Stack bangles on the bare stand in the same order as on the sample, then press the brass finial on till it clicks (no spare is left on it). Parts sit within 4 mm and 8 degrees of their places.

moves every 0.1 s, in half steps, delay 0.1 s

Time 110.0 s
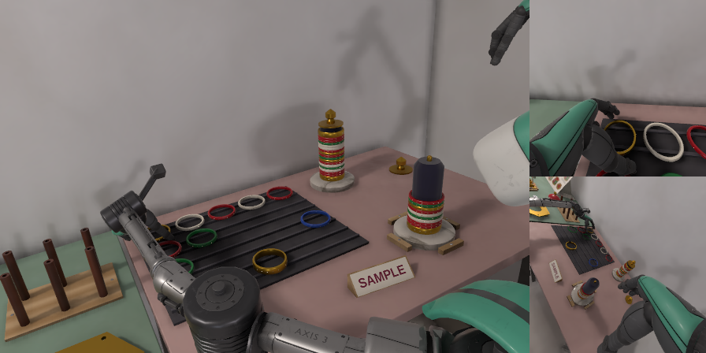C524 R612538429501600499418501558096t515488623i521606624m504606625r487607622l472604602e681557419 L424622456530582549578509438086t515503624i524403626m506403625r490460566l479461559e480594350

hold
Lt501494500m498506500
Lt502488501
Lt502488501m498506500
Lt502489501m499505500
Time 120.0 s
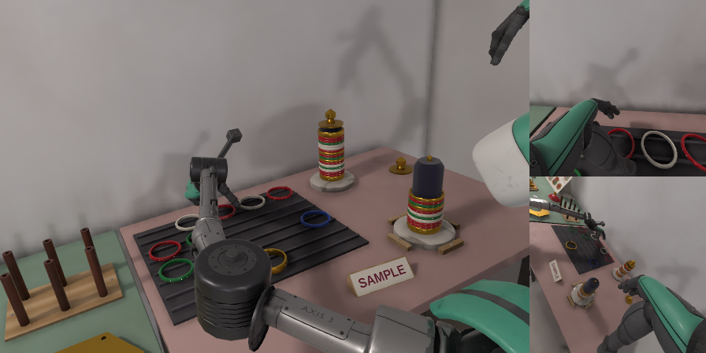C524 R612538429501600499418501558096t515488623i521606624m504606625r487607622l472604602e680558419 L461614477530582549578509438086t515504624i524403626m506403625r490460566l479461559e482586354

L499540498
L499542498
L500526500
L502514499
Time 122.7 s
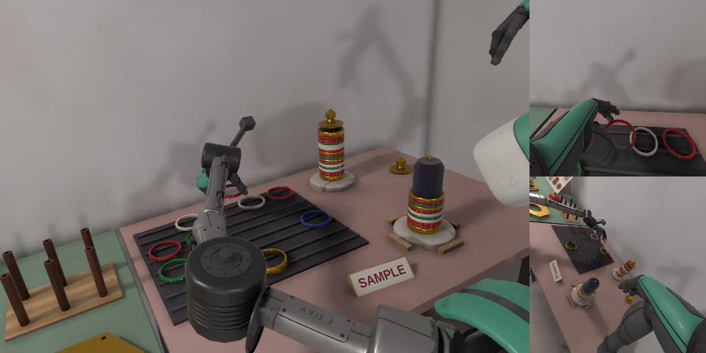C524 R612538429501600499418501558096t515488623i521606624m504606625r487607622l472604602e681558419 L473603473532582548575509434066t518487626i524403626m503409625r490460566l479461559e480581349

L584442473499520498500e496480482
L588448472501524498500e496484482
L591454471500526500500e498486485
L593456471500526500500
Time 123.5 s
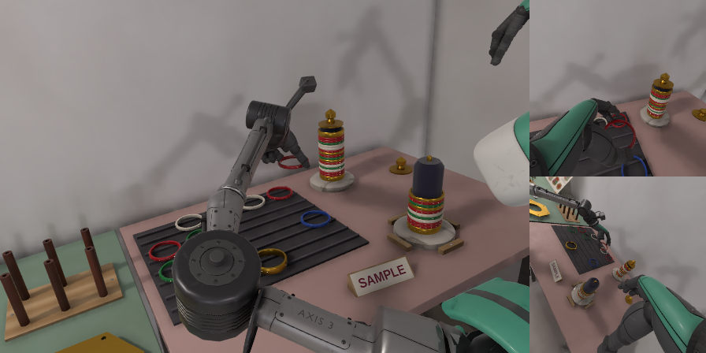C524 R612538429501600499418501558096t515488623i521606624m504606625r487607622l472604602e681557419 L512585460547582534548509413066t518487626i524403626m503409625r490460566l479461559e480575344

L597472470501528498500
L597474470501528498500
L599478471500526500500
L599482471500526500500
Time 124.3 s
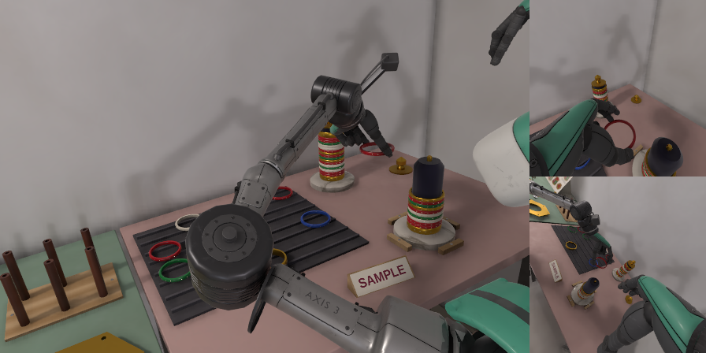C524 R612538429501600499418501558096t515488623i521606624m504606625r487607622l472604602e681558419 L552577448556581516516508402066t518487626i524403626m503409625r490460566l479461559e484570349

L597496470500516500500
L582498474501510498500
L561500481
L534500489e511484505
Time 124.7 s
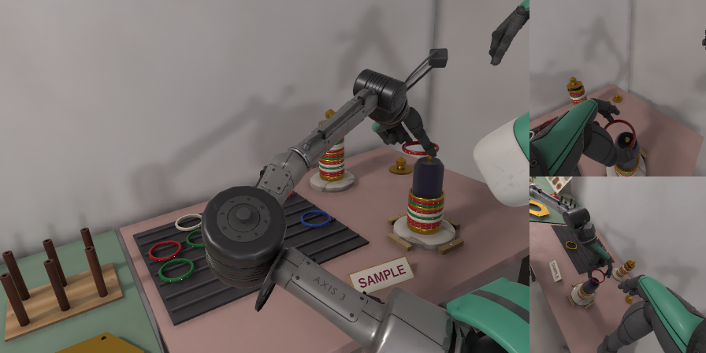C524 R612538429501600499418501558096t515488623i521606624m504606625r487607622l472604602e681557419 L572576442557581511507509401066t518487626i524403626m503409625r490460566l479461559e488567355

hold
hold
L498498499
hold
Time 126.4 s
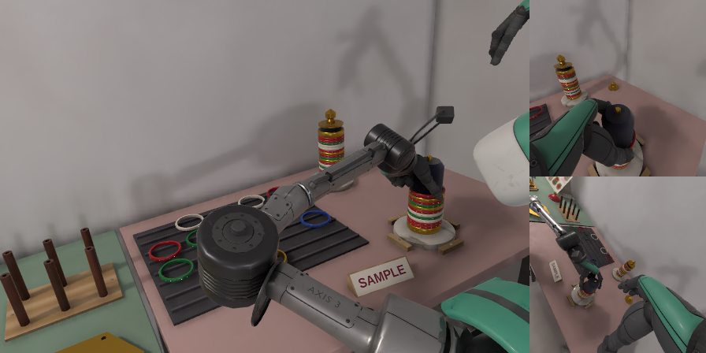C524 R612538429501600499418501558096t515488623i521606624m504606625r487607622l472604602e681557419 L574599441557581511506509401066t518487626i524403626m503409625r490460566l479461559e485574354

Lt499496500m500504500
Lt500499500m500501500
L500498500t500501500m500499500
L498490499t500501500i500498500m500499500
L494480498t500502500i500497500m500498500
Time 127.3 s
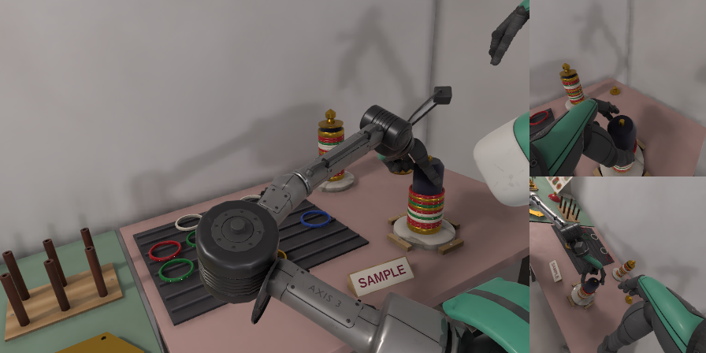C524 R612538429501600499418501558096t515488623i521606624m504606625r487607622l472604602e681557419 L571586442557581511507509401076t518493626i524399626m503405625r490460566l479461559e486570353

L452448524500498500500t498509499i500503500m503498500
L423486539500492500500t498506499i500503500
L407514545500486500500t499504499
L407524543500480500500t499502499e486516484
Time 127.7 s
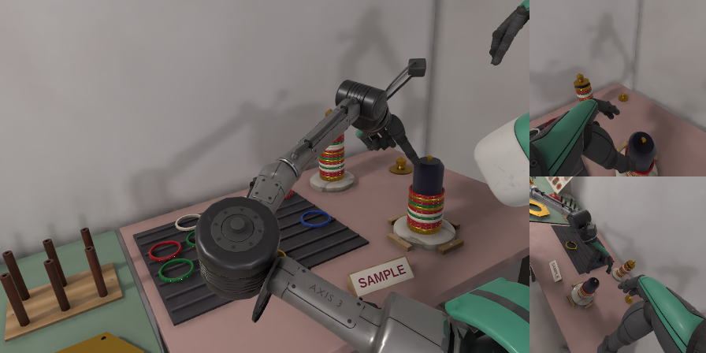C524 R612538429501600499418501558096t515488623i521606624m504606625r487607622l472604602e681558419 L557581449557581514512508401085t515502625i524403626m506403625r490460566l479461559e485572352

L412528542500476500500e488508482
L414530543501474502500
L414532541499472502500
L414536541500470500500
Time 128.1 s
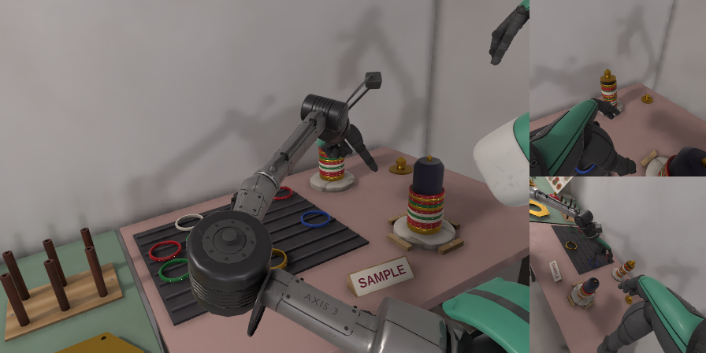C524 R612538429501600499418501558096t515488623i521606624m504606625r487607622l472604602e681557419 L538587458553582523530508405085t515503624i524403626m506403625r490460566l479461559e483574349

L412536542500470500500
L412538540499470502500
L416536542501468502500e501504504
L416536542501468502500e504502509
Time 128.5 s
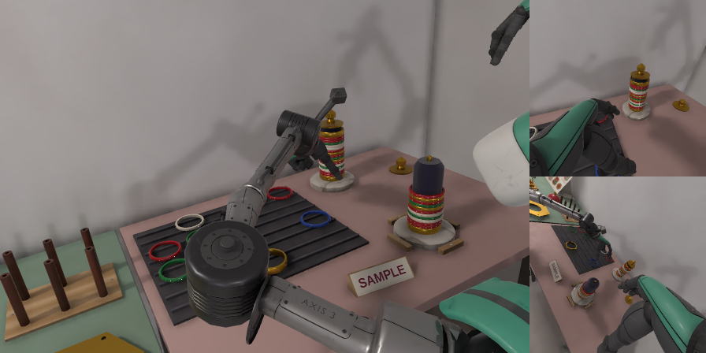C524 R612538429501600499418501558096t515488623i521606624m504606625r487607622l472604602e681557419 L521594466547582533547508412086t515503624i524403626m506403625r490460566l479461559e482576350

L416536542500470500500e505508514
L416538542500470500500e506510516
L416540542499472502500e509510521
L416538542501474502500e512510526
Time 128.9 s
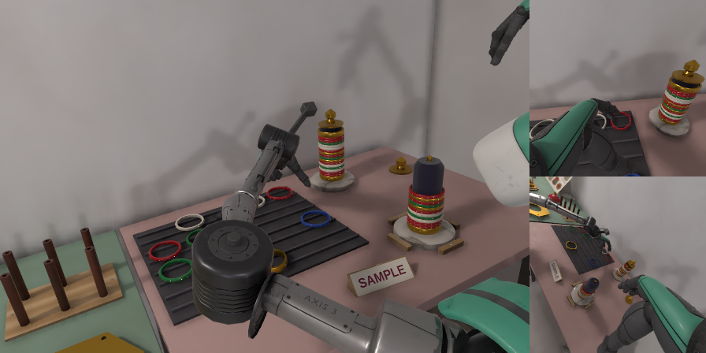C524 R612538429501600499418501558096t515488623i521606624m504606625r487607622l472604602e681558419 L503603475539582542565508425086t515503624i524403626m506403625r490460566l479461559e483578352

L416538542502476501500
L418536542502478501500
L430532537499484502500
L447524529
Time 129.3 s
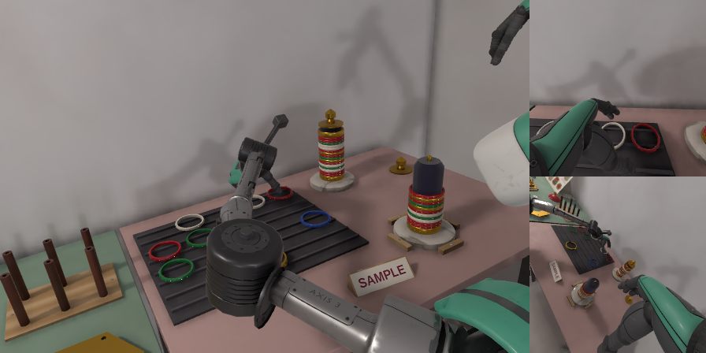C524 R612538429501600499418501558096t515488623i521606624m504606625r487607622l472604602e681557419 L485611484531582548577508436086t515503624i524403626m506403625r490460566l479461559e486581359

L471512515502496501500
hold
L500498500
hold
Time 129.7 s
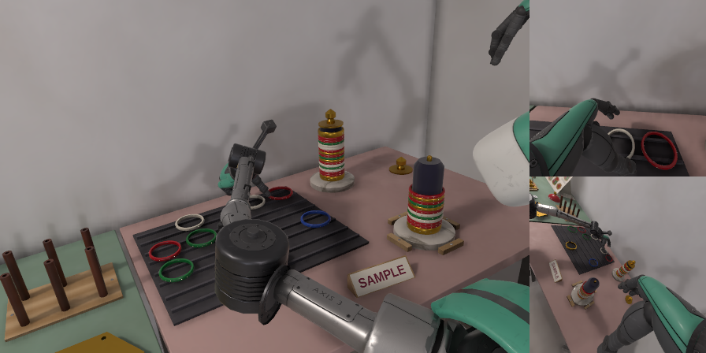C524 R612538429501600499418501558096t515488623i521606624m504606625r487607622l472604602e681557419 L479613487530582549578508438086t515503624i524403626m506403625r490460566l479461559e488583363

L500502500
L500520500
L499538498
L499540498
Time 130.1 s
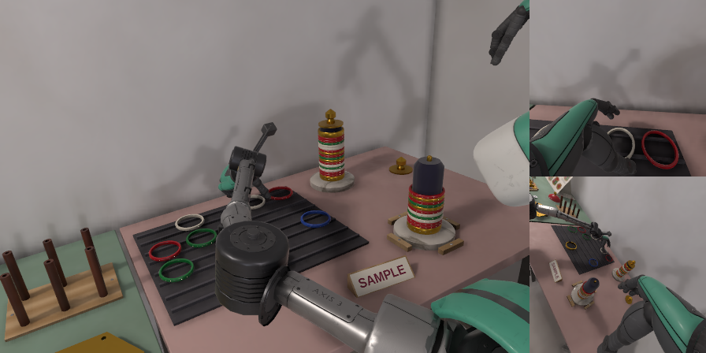C524 R612538429501600499418501558096t515488623i521606624m504606625r487607622l472604602e681557419 L479616487530582549578509438086t515503624i524403626m506403625r490460566l479461559e488584363

L498530499
L500514500
hold
L501500498
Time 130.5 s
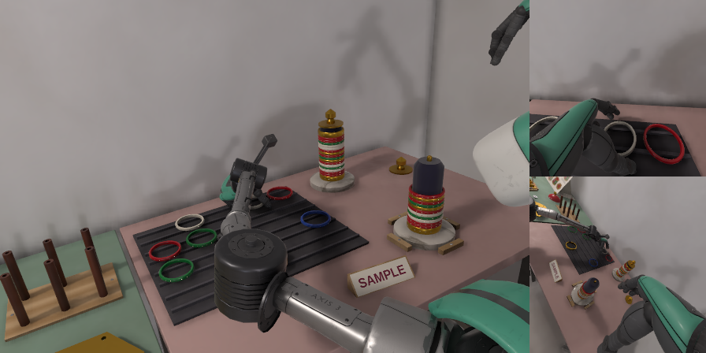C524 R612538429501600499418501558096t515488623i521606624m504606625r487607622l472604602e681557419 L479622487530582549578509438086t515503624i524403626m506403625r490460566l479461559e487587362

hold
Lt501494500m498506500
Lt502488501
Lt502488501m498506500
Lt502489501m499505500
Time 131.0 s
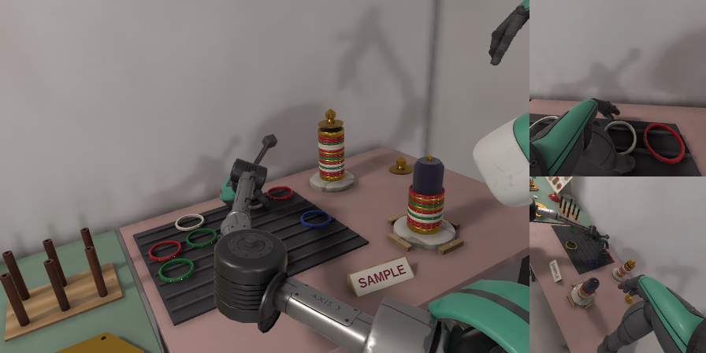C524 R612538429501600499418501558096t515488623i521606624m504606625r487607622l472604602e681557419 L479622487530582549578509438075t516495625i524403626m504408625r490460566l479461559e487587362

Lt501490500m500505500
Lm500505500
Lt501491500
Lt500490500
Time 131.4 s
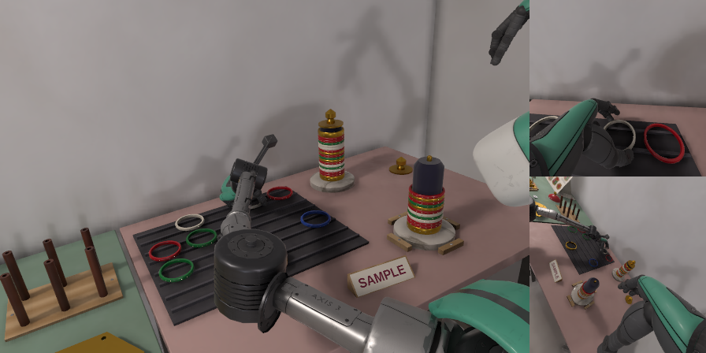C524 R612538429501600499418501558096t515488623i521606624m504606625r487607622l472604602e681557419 L479622487530582549578509438067t518488625i524403626m503410625r490460566l479461559e487587362

hold
Lt499492500m501506500
Lt499494500m501507500
hold
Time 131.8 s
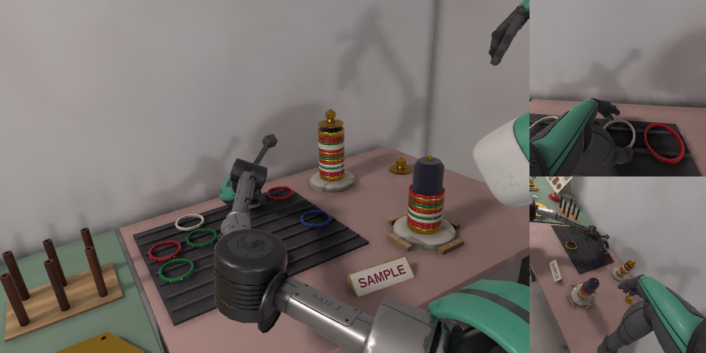C524 R612538429501600499418501558096t515488623i521606624m504606625r487607622l472604602e681557419 L479622487530582549578509438065t518486626i524403626m503409626r490460566l479461559e487587362

hold
L502482499e502486501
L507462496
L522438489500502500500
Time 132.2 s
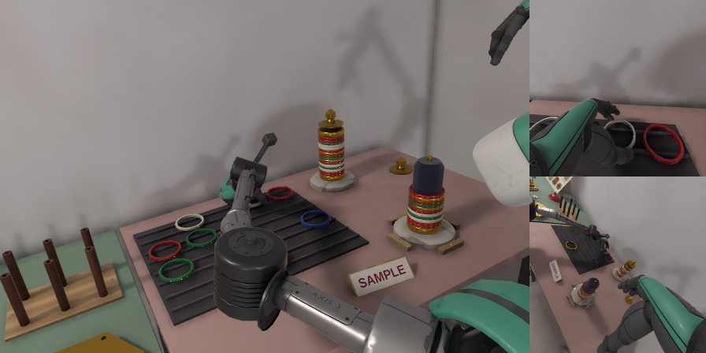C524 R612538429501600499418501558096t515488623i521606624m504606625r487607622l472604602e681557419 L479620487530582549578509438065t518486626i524403626m504409626r490460566l479461559e487586362

L536426481500504500500
L550420474500510500500
L564426470500516500500e493464473
L572432464500520500500e491470473
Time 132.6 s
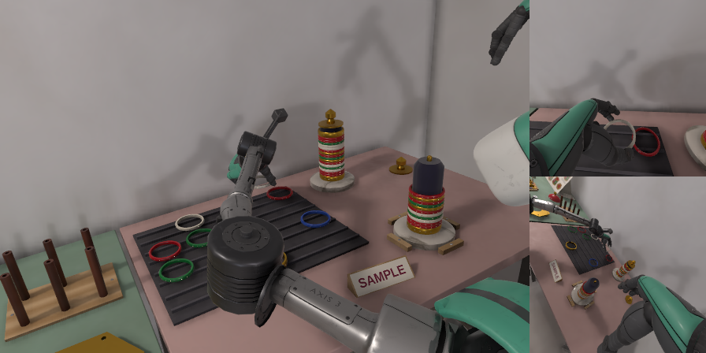C524 R612538429501600499418501558096t515488623i521606624m504606625r487607622l472604602e681557419 L488605483532582548575509435065t518486626i524403626m504409626r490460566l479461559e486580359

L579438461498524499500e492478475
L581444460498526499500e493486479
L583450460500528500500e493486479
L584456458500530500500e496486482
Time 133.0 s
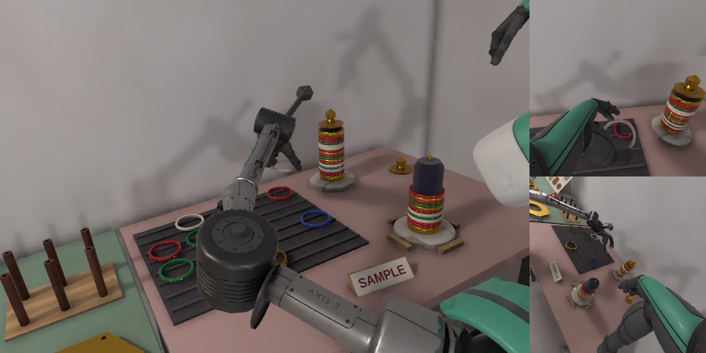C524 R612538429501600499418501558096t515488623i521606624m504606625r487607622l472604602e681557419 L505592474539582542563509423065t518486626i524403626m504409626r490460566l479461559e484575354

L588460458498530499500
L588462458499530498500
L589466456501530498500
L591470456501530498500
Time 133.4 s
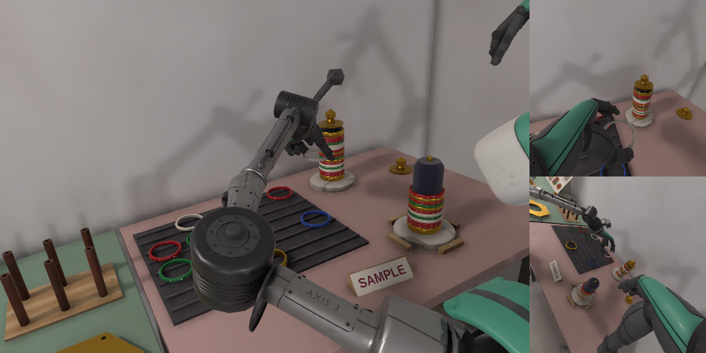C524 R612538429501600499418501558096t515488623i521606624m504606625r487607622l472604602e681557419 L526583464548582531543509410065t518486626i524403626m504409626r490460566l479461559e484572350

L591472456500530500500e504488499
L593476457498530499500e509486506
L593478457498528499500e508490508
L593482457501526498500e509490511
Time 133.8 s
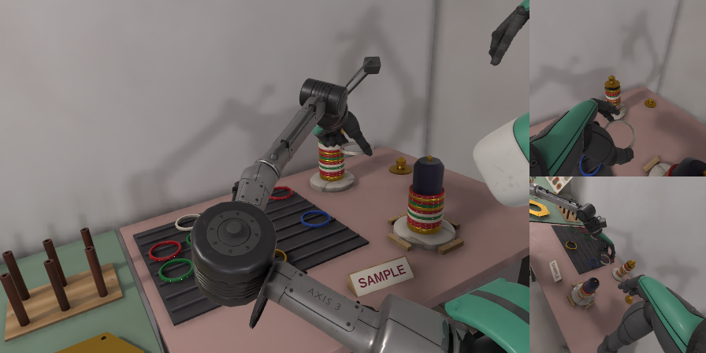C524 R612538429501600499418501558096t515488623i521606624m504606625r487607622l472604602e681558419 L546578455554582520523508403065t518486626i524403626m504409626r490460566l479461559e485570351

L593486455501524498500
L595492455500522500500
L593494457500518500500
L578496463
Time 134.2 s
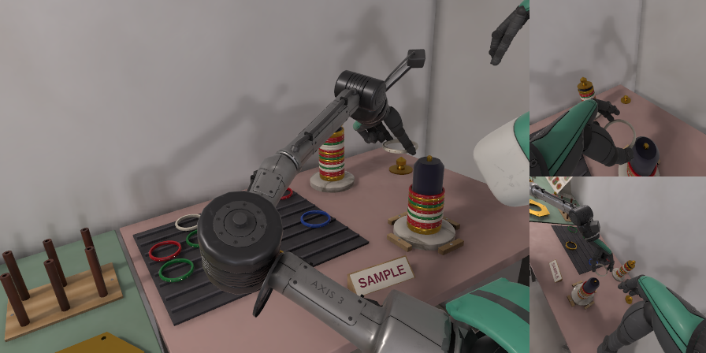C524 R612538429501600499418501558096t515488623i521606624m504606625r487607622l472604602e681557419 L566576445556582512508509401065t518486626i524403626m504409626r490460566l479461559e487568354

L557498472498504499500e513480506
L531500484
hold
hold
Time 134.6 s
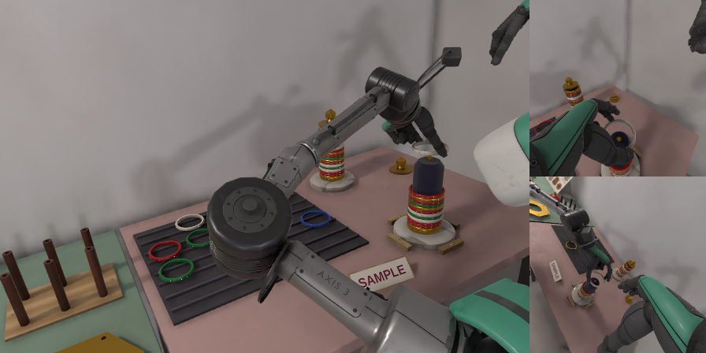C524 R612538429501600499418501558096t515488623i521606624m504606625r487607622l472604602e681557419 L574576441556582510506508401065t518486626i524403626m504409626r490460566l479461559e489565355

hold
L499514498
L499530498
L499544498
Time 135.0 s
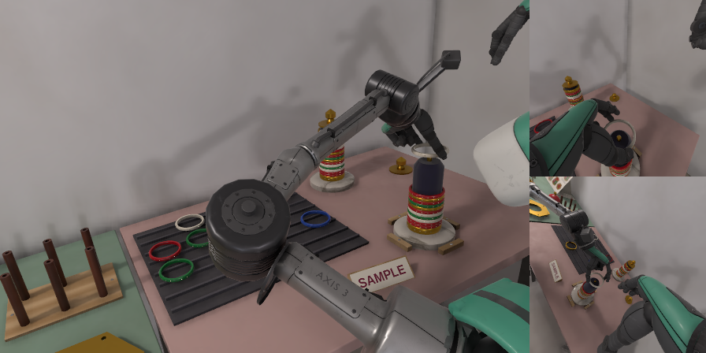C524 R612538429501600499418501558096t515488623i521606624m504606625r487607622l472604602e681557419 L574578441556582510506508401065t518486626i524403626m504409626r490460566l479461559e489566355

L498552499
L500564500
L501566498e490520497
L499554498e491516495
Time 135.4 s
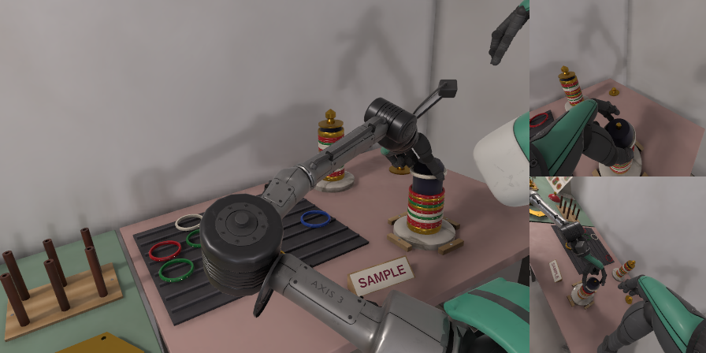C524 R612538429501600499418501558096t515488623i521606624m504606625r487607622l472604602e681557419 L574590441556582510506508401065t518486626i524403626m504409626r490460566l479461559e487570354

L498536499e494512498
L500520500e496506499
hold
hold
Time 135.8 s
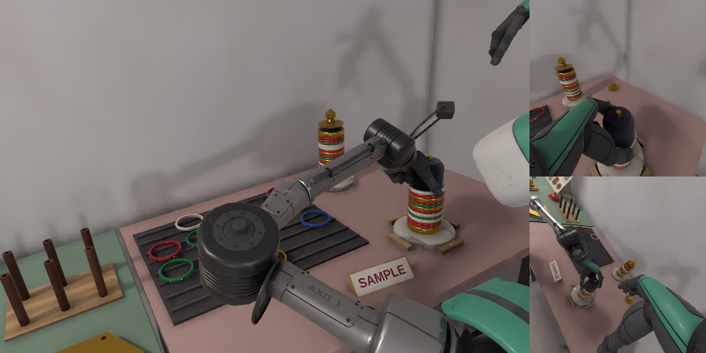C524 R612538429501600499418501558096t515488623i521606624m504606625r487607622l472604602e681557419 L573597441556582510506508401065t519486626i524403626m504409626r490460566l479461559e485573354

hold
L500500500t499495500m500505500
L500498500t500498500m500502500
L498490499t500501500m500499500
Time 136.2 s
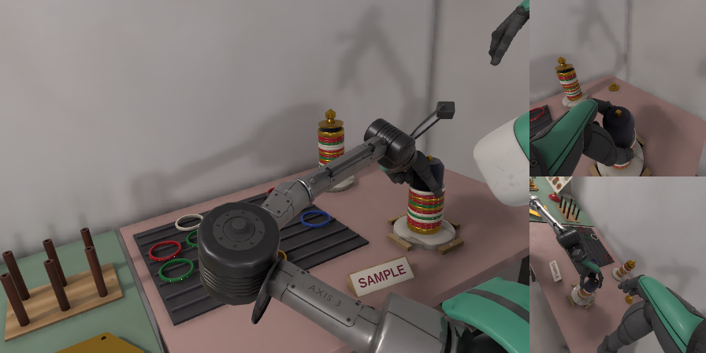C524 R612538429501600499418501558096t515488623i521606624m504606625r487607622l472604602e681557419 L573597441556582510506508401066t519487626i524403626m504409626r490460566l479461559e485573354

L494478498t500501500i500498500m500499500
L492458498t500502500i500497500m500498500
L488436499t500503500i500497500m500497500
L476426504t498510500m501495500
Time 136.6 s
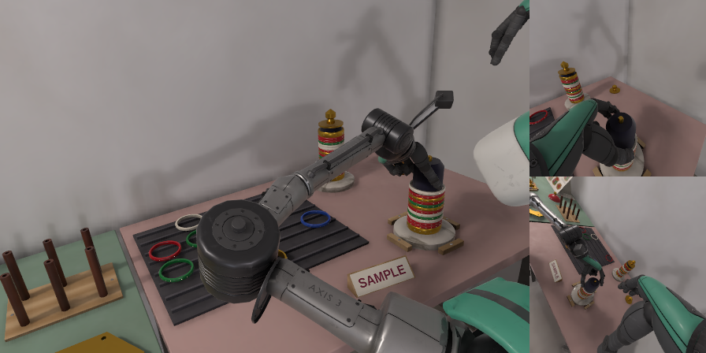C524 R612538429501600499418501558096t515488623i521606624m504606625r487607622l472604602e681557419 L572589441556582510506508401071t519489626i524400626m503407626r490460566l479461559e486571353

L461430508t497512499i500501500m502496500e501486490
L434458513501496498500t497511499i500502500e489500478
L408488519501494498500i500503500e479518471
L395510521500488500500t499504499e476522467
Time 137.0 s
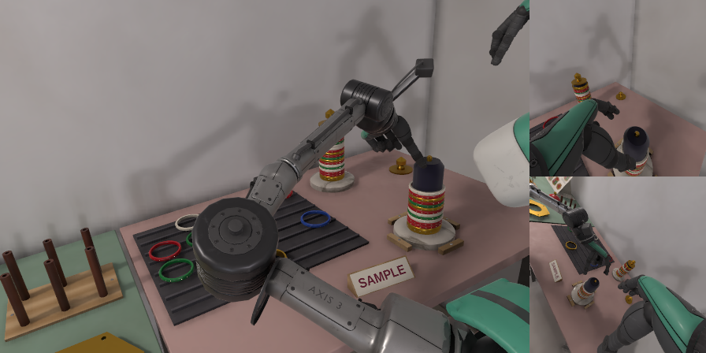C524 R612538429501600499418501558096t515488623i521606624m504606625r487607622l472604602e680558419 L561580443557582511508508401084t516501626i524401626m505403626r490460566l479461559e485569351

L397518520500484500500m501500499
L400522518500482500500
L399524520499480502500
L399526520499478502500
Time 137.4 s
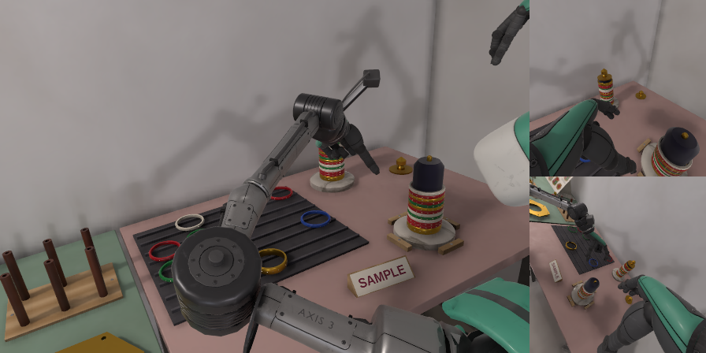C524 R612538429501600499418501558096t515488623i521606624m504606625r487607622l472604602e681557419 L539583448555581518519508402086t515503625i524403626m506403625r490460566l479461559e480575344

L402528519500478500500
L402526517502476501500e490510477
L402528519501476502500e492508477
L402528519499476502500e494510484
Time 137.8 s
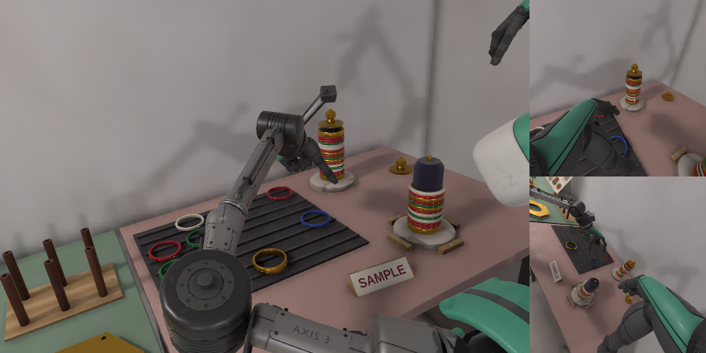C524 R612538429501600499418501558096t515488623i521606624m504606625r487607622l472604602e681557419 L518589452551582527535508407086t515503625i524403626m506403625r490460566l479461559e477579339

L402530519500474500500e494514490
L402528519500474500500e496508491
L402532519500474500500
L402530519502474501500
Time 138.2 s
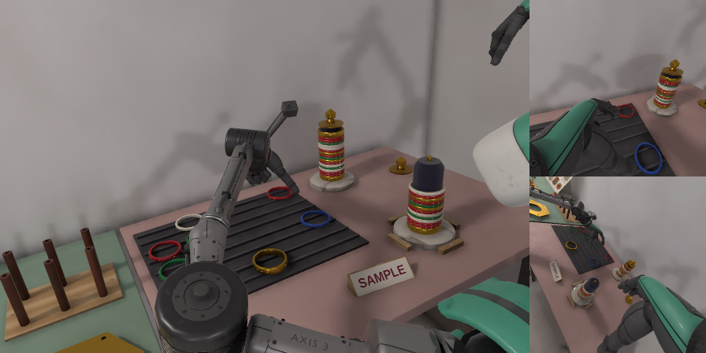C524 R612538429501600499418501558096t515488623i521606624m504606625r487607622l472604602e681557419 L494596457545582536553508416086t515503625i524403626m506403625r490460566l479461559e476581336

L402532519499476502500
L402530519499476502500
L404532519500478500500
L404532519502478501500
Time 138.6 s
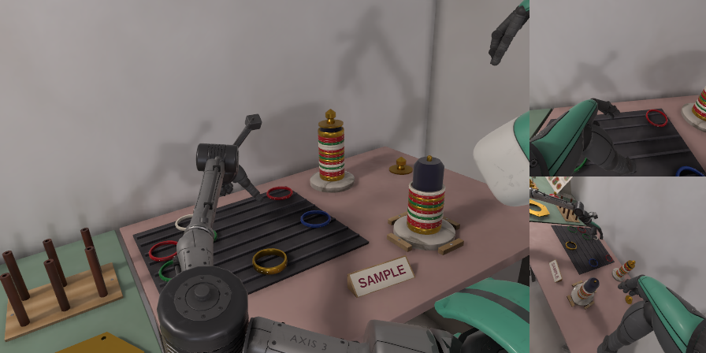C524 R612538429501600499418501558096t515488623i521606624m504606625r487607622l472604602e681557419 L475603461539582542566508425086t515503625i524403626m506403625r490460566l479461559e476583337

L403532521501480502500e506506522
L401530521499480502500e510504532
L405528522500484500500e513508543
L419524517502488501500
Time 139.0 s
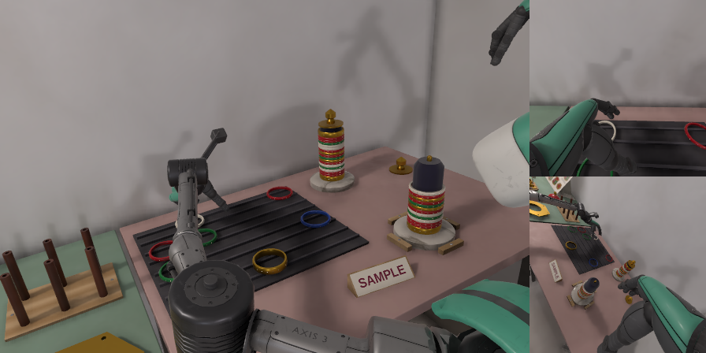C524 R612538429501600499418501558096t515488623i521606624m504606625r487607622l472604602e680558419 L454610465532582547575508435086t515503625i524403626m506403625r490460566l479461559e477585343

L436520514
L465510507
L489502503
hold
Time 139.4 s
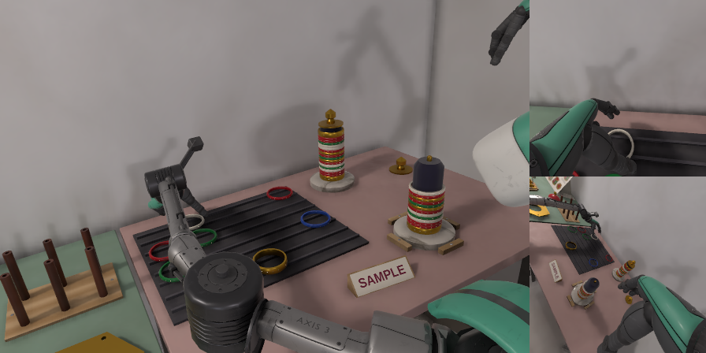C524 R612538429501600499418501558096t515488623i521606624m504606625r487607622l472604602e681558419 L442614467530582549578508438086t515503625i524403626m506403625r490460566l479461559e480588350

hold
L501520496
L498540493
L498544493
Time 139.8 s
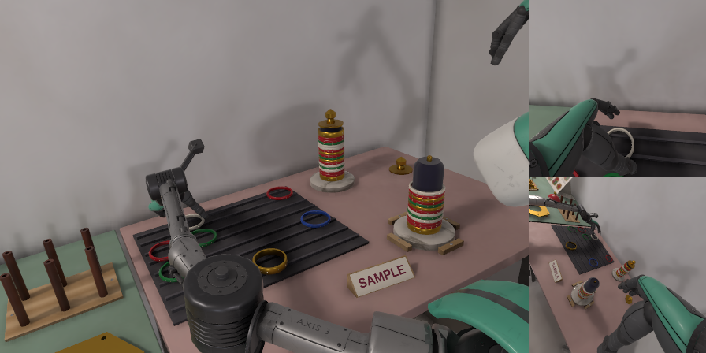C524 R612538429501600499418501558096t515488623i521606624m504606625r487607622l472604602e681557419 L443616467530582549578508438086t515503625i524403626m506403625r490460566l479461559e480588350

L501530498
L502514501
hold
hold
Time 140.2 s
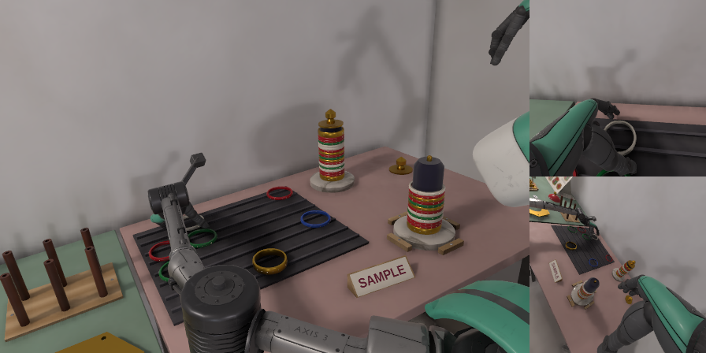C524 R612538429501600499418501558096t515488623i521606624m504606625r487607622l472604602e681557419 L442622466530582549578509438086t515503625i524403626m506403625r490460566l479461559e479591349

hold
Lt501494500m498506500
Lt502487501
Lt501487501m498506500
Lt501488501m499505500
Lt501492500m499504500
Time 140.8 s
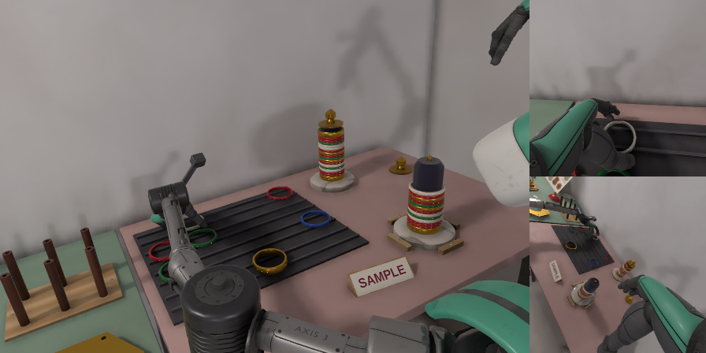C524 R612538429501600499418501558096t515488623i521606624m504606625r487607622l472604602e681557419 L442622466530582549578509438072t517493625i524403626m504409625r490460566l479461559e479591349

Lt501494500m500504501
Lt501494500m500504500
Lt500494500m500505500
hold
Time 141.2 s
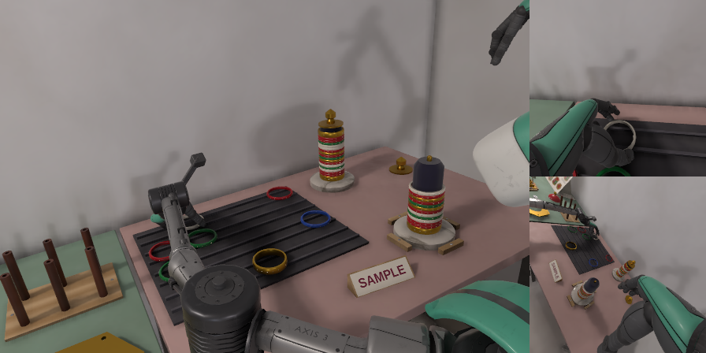C524 R612538429501600499418501558096t515488623i521606624m504606625r487607622l472604602e681557419 L442622466530582549578509438067t518488626i524403626m504410626r490460566l479461559e479591349

hold
L502482499
L509462496t499495500
L529438493
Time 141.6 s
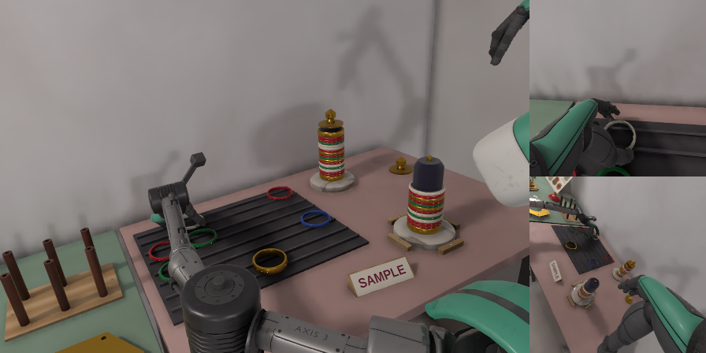C524 R612538429501600499418501558096t515488623i521606624m504606625r487607622l472604602e681558419 L443621466530582549578508438066t518487626i524403626m503410626r490460566l479461559e479591349

L548426490e494464476
L568426487500506500500e495460474
L579434484498512499500e496474470
L588438482500516500500e495478472
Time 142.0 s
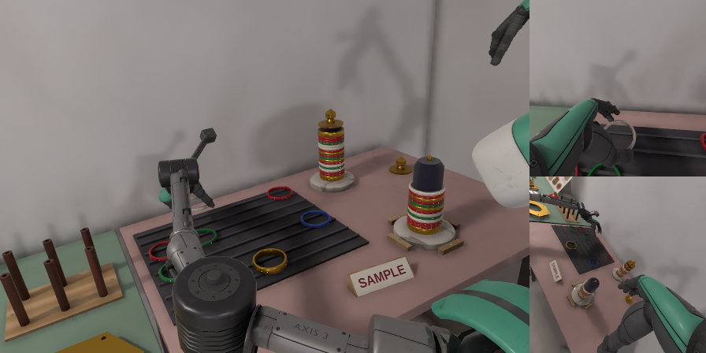C524 R612538429501600499418501558096t515488623i521606624m504606625r487607622l472604602e680558419 L452607465530582549577509437066t518488626i524403626m503410626r490460566l479461559e478584344

L592448481498518499500
L596450482498522499500
L598454481500522500500
L598458481500524500500
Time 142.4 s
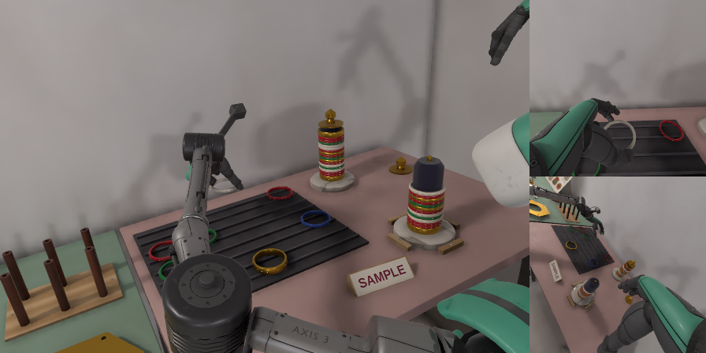C524 R612538429501600499418501558096t515488623i521606624m504606625r487607622l472604602e680558419 L474594460537582543567509426066t518488626i524403626m503410626r490460566l479461559e477580338

L600462482500524500500
L602466482499526498500e502486499
L600468482499526498500e503486503
L603470480500526500500e505488505
